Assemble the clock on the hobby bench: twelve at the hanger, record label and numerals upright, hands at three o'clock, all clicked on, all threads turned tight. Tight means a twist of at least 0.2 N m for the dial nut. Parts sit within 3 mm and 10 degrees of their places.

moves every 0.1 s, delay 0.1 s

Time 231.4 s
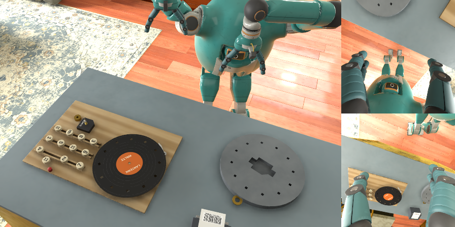C549 R498668499500600500600500497126t500425646i512574647m488574647e465638560 L568685459500600500400500502126t500575645i512426647m488426647e638642479

hold
B502498500
B507492500
B515485501
B522478502
B527472502
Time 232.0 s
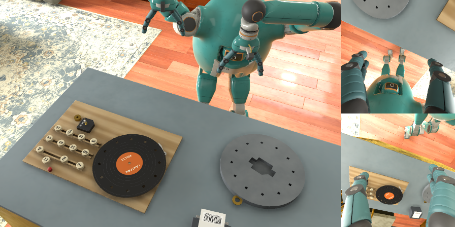C549 R494668495500600500600500497126t500425646i512574647m488574647e462638557 L564685455499600500400499502126t500575645i512426647m488426647e635642476

B530468502
B531467502
B530468502
B528471502
B524475501
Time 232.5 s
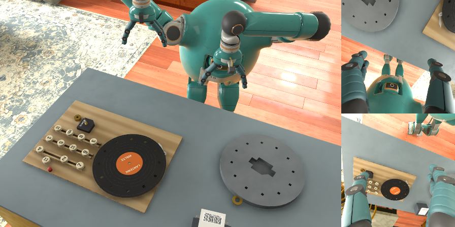C549 R477668478500600500600500498126t500425646i512574647m488574647e445638541 L547685439500600500400500501126t500575645i512426647m488426647e619642461

B518481501
B511488501
hold
hold
B500500500
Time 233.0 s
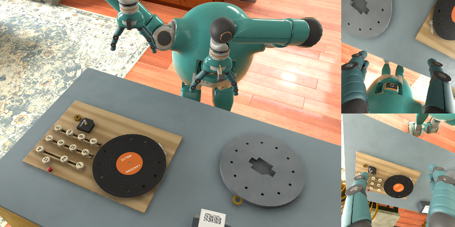C549 R469668471500600500600500499126t500425646i512574647m488574647e436638532 L540685432500600500400500501126t500575645i512426647m488426647e610642453

R500500500
R496502497500498499500
R493504496499495497500e493507498
R490506495498491496500e489511498
R487509492498487495500e485516496
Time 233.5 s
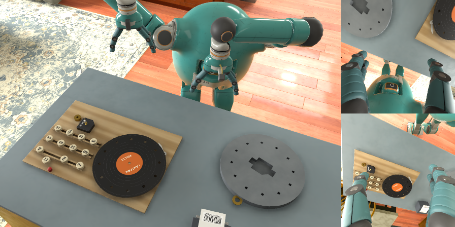C549 R468669470503600499600498504126t500425646i512574647m488574647e435639532 L540685432500600500400500501126t500575645i512426647m488426647e610642453

R485512488498484495500e482520492
R484516485497480494500e480524489
R485520482496476494500e479527486
R488524479495473494500e480530480
R493527475495470494500e482531475
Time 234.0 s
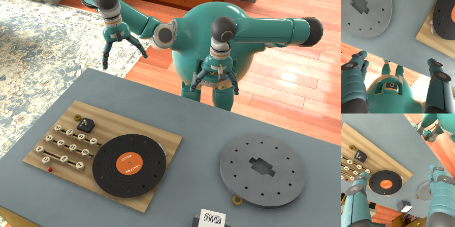C549 R460678462515599496591488540126t500425646i512574647m488574647e425650527 L540685432500600500400500501126t500575645i512426647m488426647e610642453

R498529471495466495500e485531469
R505530469494463497500e489529463
R513531468493461498500e494527459
R520530467493460499500e499523457
R525528468493459501500e505518454
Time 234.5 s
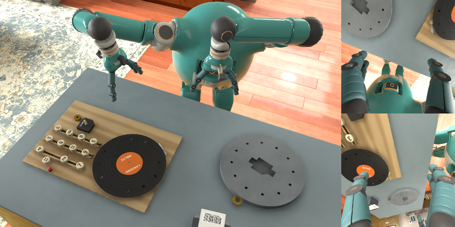C549 R463693446524597500545489588126t500425646i512574647m488574647e418667509 L540685432500600500400500501126t500575645i512426647m488426647e610642453

R530524469493458503500e510512454
R532522472493458504500e514508456
R533519475493460505500e517503460
R533516479494462506500e519500463
R531512482494465506500e521495467
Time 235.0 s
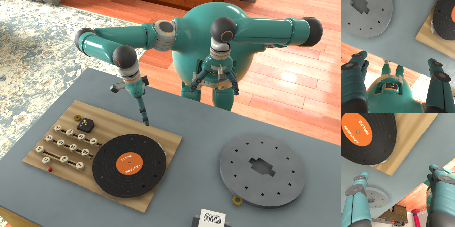C549 R479706431515599504471501596126t500425646i512574647m488574647e424673485 L540685432500600500400500501126t500575645i512426647m488426647e610642453

R528509485495469506500e520493473
R523508488496474506500e518494478
R519505491496479506500e516494482
R514503494497484505500e512496487
R509502496498490503500e508497492
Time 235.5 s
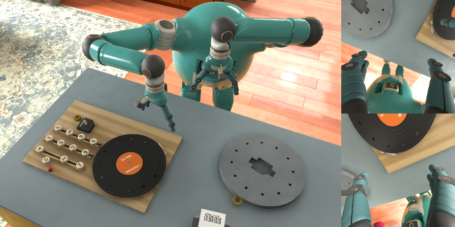C549 R492710424502600501428501570126t500425646i512574647m488574647e434670470 L540685432500600500400500501126t500575645i512426647m488426647e610641453

R504502498499495501500e504497497
Re501498500
R500499500500500500500
hold
R500500500
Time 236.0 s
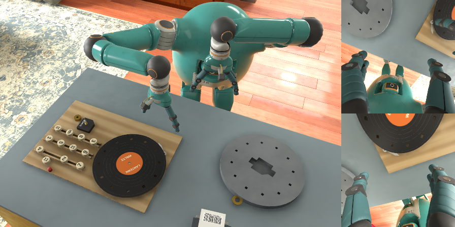C549 R493710423500600500424500565126t500425646i512574647m488574647e436669468 L540685432500600500400500501126t500575645i512426647m488426647e610642453

R501503500t500505500i500495500m500495500 L502500500
R505507499 L505500501
R517509497t500504500i500496500m500496500 L515500502
R533506494t500507502i500495501m500495501 L532500504
R549502490t500501500i500499500m500499500 L547500506
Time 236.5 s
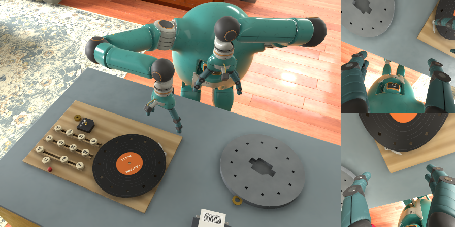C549 R498713422500600500424500565120t500430646i512568647m488568647e438670466 L544685433500600500400500501126t500575645i512426647m488426647e613642453

R561500488t500507502i500494502m500494502 L558500508
R566500487t500498499i500501499m500501499 L562500509e558503516
R567500487t500506501i500495501m500495501 L563500509e558504521
R567501487t500496499i500503499m500503499 L563499509
R567502487t500497499i500503499m500503499 L564499509500500499500
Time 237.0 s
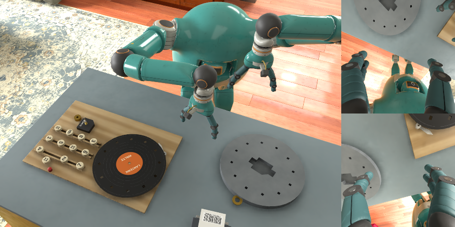C549 R531713416500600500424500565111t500436647i512564648m488564648e463670449 L576685437499600500400499501126t500575645i512426647m488426647e642643460

R566508487 L564501509
R563517488t500498499 L563500509e546514534
R553526490 L563502509e543516537
R536532493 L563507509e540520539
R521533496e518514498 L562515509e537523541
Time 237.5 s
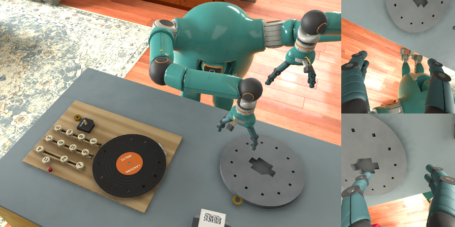C549 R563721409500600501424499565119t500431646i512568647m488568647e495673442 L611686443499600500400499501126t500575645i512426647m488426647e669651477

R508531498 L562525509e534525545
R502524500 L560529508
R500515501 L553529507
R500506500 L540523506
L524514504
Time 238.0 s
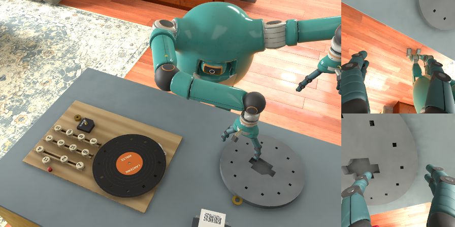C549 R567734409500600500424500565119t500431646i512568647m488568647e500679441 L642699447499600500400499501126t500575645i512426647m488426647e685664500

L511507501
R499500500
L501500500
hold
L500500500
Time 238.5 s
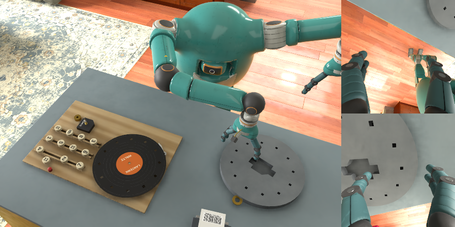C549 R567734409500600500424500565119t500431646i512568647m488568647e499679441 L646702448500600500400500501126t500575645i512426647m488426647e687667506

R499501499
R498503498
R498506498
R499510499
R500512499
R500513500
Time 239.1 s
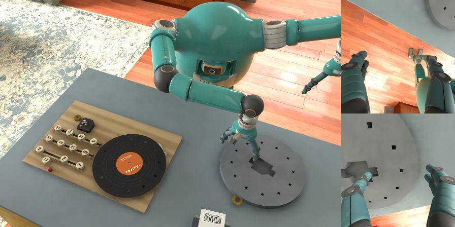C549 R566737408500600500424500565119t500431646i512568647m488568647e499681440 L646702448500600500400500501126t500575645i512426647m488426647e687667506

R500512500
R500509500
R501505500
hold
hold
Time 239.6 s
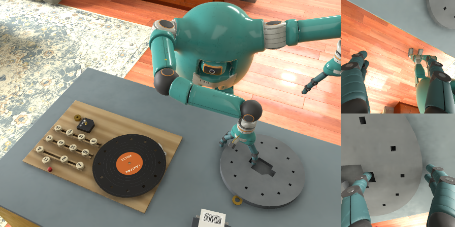C549 R566742408500600500424500565119t500431646i512568647m488568647e499684440 L646702448500600500400500501126t500575645i512426647m488426647e687667506

hold
Rt500508500i500493500m500493500
Rt500513500i500488500m500488500
Ri500489500m500489500
Rt500507500i500489500m500489500
Rt500501500i500495500m500501500
